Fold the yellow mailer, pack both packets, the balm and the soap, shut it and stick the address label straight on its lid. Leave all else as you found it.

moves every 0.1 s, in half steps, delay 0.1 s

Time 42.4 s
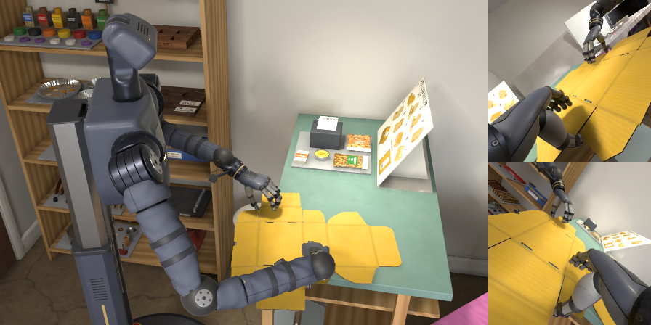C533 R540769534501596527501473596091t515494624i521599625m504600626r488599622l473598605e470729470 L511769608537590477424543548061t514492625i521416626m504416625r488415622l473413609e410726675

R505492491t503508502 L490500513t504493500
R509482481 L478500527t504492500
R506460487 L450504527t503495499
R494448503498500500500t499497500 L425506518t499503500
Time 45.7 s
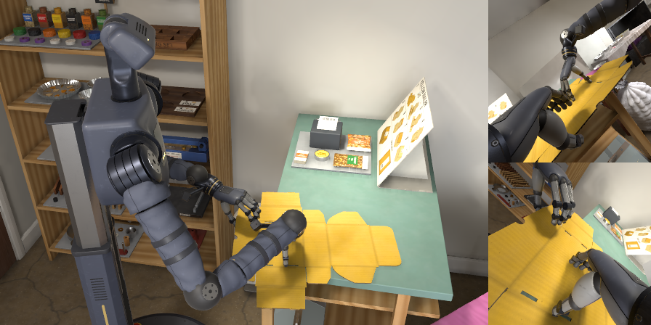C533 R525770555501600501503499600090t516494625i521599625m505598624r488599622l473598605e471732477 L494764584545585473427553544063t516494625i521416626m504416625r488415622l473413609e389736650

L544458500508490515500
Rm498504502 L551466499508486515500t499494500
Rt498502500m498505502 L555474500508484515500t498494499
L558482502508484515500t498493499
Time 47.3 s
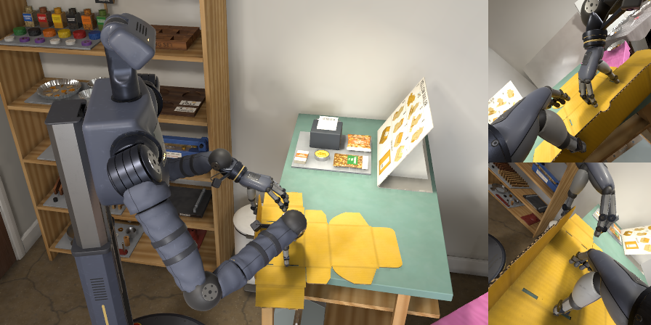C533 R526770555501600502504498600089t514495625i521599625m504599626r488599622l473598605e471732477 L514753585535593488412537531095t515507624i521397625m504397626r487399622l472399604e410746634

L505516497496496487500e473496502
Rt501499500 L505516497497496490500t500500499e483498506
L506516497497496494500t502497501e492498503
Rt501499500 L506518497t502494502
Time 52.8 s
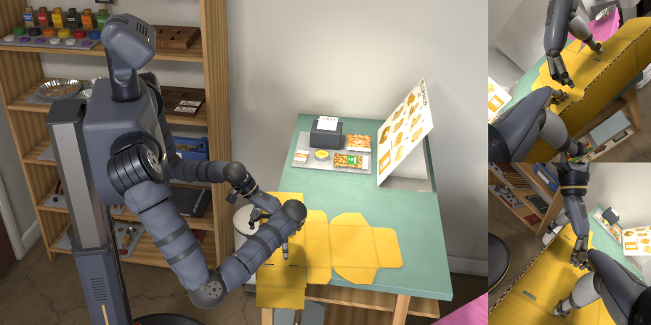C533 R525763555500600498503502600090t515494625i521599626m504599625r488599622l473598605e473730477 L513770581504600499404504528096t515508623i521394624m504392625r487394622l472397603e428745638

Lm500501502
hold
Lt501499500
hold
Lm501501501
L500520502503500510500
Lt500500501
Rt500499500i500501500m500499500l500499501
R503480496502502500500t500507500i500492500m500491500r500492500l500492503
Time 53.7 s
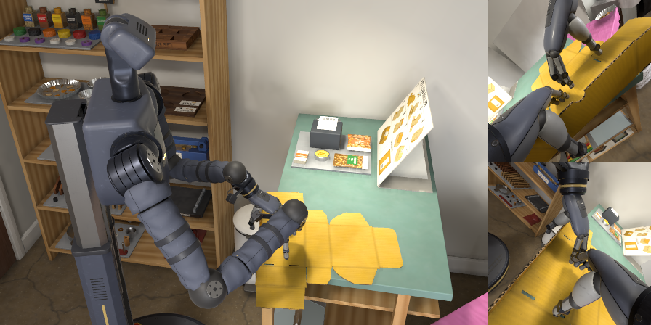C533 R525763555500600498503502600090t515494625i521599626m504599625r488599622l473598605e474730477 L513770581504600499404504528096t516507623i521394624m504393625r487394622l472397603e428745638

R499444494506506503500t500510500i500489500m500488500r500489500l500490504 Lm500502501
R496434487510516503500m500488500r500489500
R491454479513526506500t500508499i501492499m500495500r500496500l500495501 Lt500500499
R488476472517530506500t500502499i500497499m500496500r500496500
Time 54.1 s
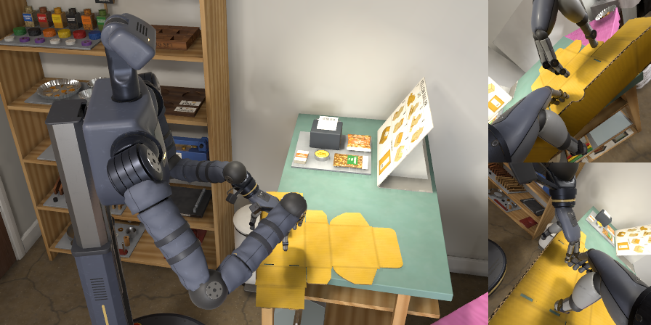C533 R525755554499600501507499600073t515502625i521590626m504590625r488591622l473590609e474728474 L513770581504600499404504528096t516507624i521394624m504393625r487394622l472397603e428745638

R488488472519530507500t500503500i500497500
R488494472519532507500i500499500m500499500 Lt499501500
R488496472517532508500t500509500i500495500m500498500e437512475
R488496474517530508500t500503500i500499500m499500500
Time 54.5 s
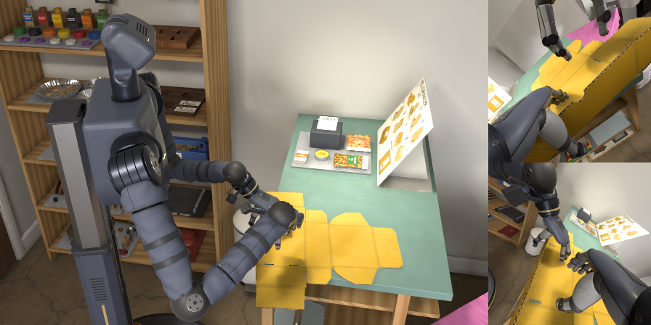C533 R521749548497599517532485593063t515507625i521585625m504585625r488586622l473587609e462730466 L513770581504600499404504528096t516508623i521394624m504393625r487394622l472397603e428745638

R488496474517530506500t500507500i500496500m500498500 Lm501503502
R488496474517532506500t500498500i500502500m500501500 Lt500499500
R488496474519532507500
R486496474519532507500m500501500
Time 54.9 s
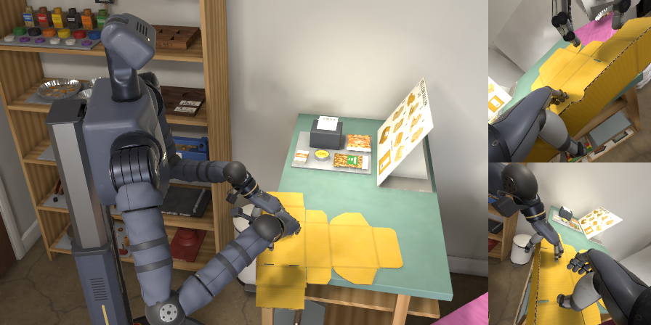C533 R518748543497595530554476581055t515513625i521582625m504584625r488585622l473587609e448732462 L513770581504600499404504528096t515509623i521394624m504393625r487394622l472397603e428745638

R486496474517530506500
R486498474517530506500
R487498476517532506500
R487496476517532506500
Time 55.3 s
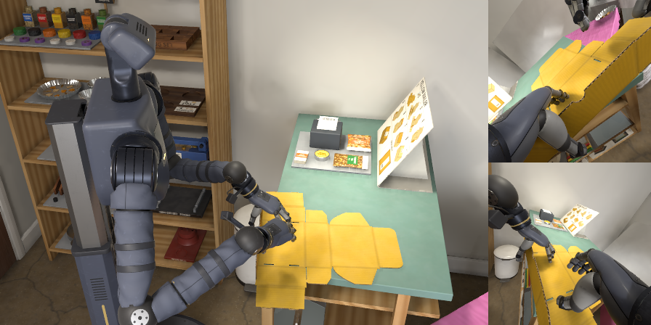C533 R514746538502590544572469562060t515510625i521584625m504584625r488585622l473587609e432732460 L513770581504600499404504528096t515508623i521394624m504393625r487394622l472397603e428745638

R485496476519530507500e424506524
R486496474519530507500 Lm500503501
R486496474517532506500
R485496476517532508500
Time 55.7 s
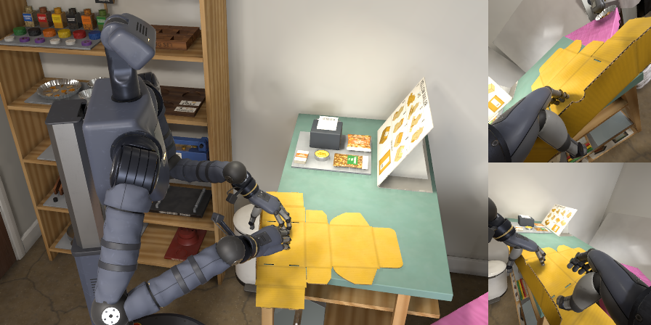C533 R510745532510583555586465538060t515510625i521584625m504584625r488585622l473587609e416733465 L513770581504600499404504528096t515508623i521394624m504393625r487394622l472397603e428745638

R485498476517532508500
R485498476517530506500 Lm501504502
R485498478517530506500 Lt501500500
R488514482515528506500
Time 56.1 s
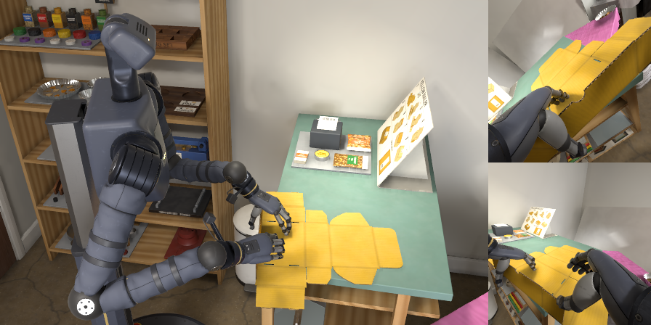C533 R507743527520576562593466512060t515510625i521584625m504584625r488585622l473587609e401733473 L513770581504600499404504528096t515508623i521394624m504393625r487394622l472397603e428745638

R493540493514522504500
R505556509508512503500
R521554523
R523538523500502500500e518516515
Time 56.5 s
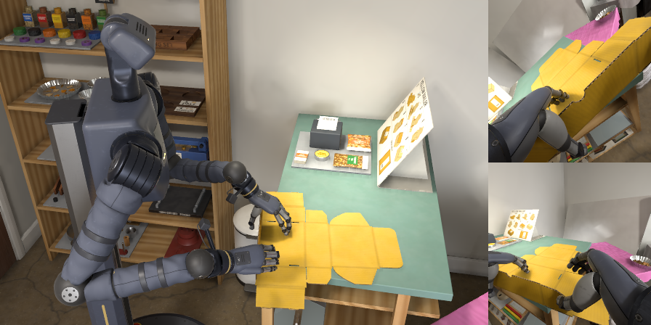C533 R505749526528570565595469493060t515510625i521584625m504584625r488585622l473587609e391732482 L513770581504600499404504528096t516508623i521394624m504393625r487394622l472397603e428745638

R514518512 Lt499499500
Lm500504502
hold
hold
